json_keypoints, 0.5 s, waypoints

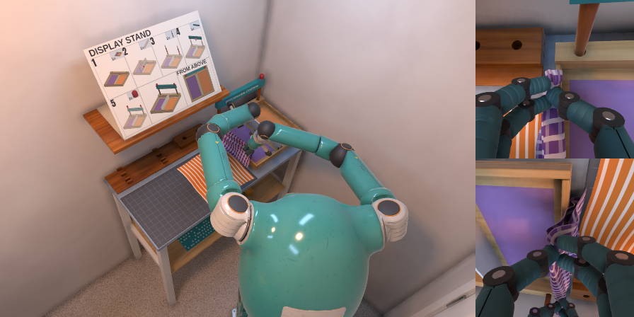R 539 129 102, 38 14 -91, -67 72 -17, 0, tips 0 -3 145, 12 10 144, -12 9 147. L 677 250 97, 38 46 -80, 64 -76 -13, 0, tips 0 0 144, 12 -12 144, -12 -10 146. Base. Camera -473 301 1270, 63 -7 -77, -1 -100 8
{"right": {"points": [493.8, 112.0, 211.8, 545.9, 121.4, 103.7, 532.5, 135.9, 100.3], "thumb": [0.0, -3.4, 145.1], "index": [11.5, 10.1, 144.4], "middle": [-11.5, 8.9, 146.9]}, "left": {"points": [631.0, 194.6, 193.1, 683.5, 242.1, 95.8, 670.8, 257.3, 98.3], "thumb": [0.0, 0.3, 143.7], "index": [11.5, -12.0, 144.3], "middle": [-11.5, -9.6, 146.4]}, "base": [0.0, 0.0, 0.000]}

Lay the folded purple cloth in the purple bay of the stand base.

{"right": {"points": [546.3, 71.5, 174.7, 587.9, 68.9, 61.8, 575.3, 84.1, 58.6], "thumb": [0.0, 14.2, 135.1], "index": [11.5, 2.1, 141.3], "middle": [-11.5, -7.3, 139.9]}, "left": {"points": [663.8, 175.4, 159.8, 726.3, 195.0, 58.8, 713.8, 210.4, 56.0], "thumb": [0.0, -13.8, 134.7], "index": [11.5, -5.4, 141.6], "middle": [-11.5, 6.1, 139.7]}, "base": [-0.1, 0.0, 0.000]}
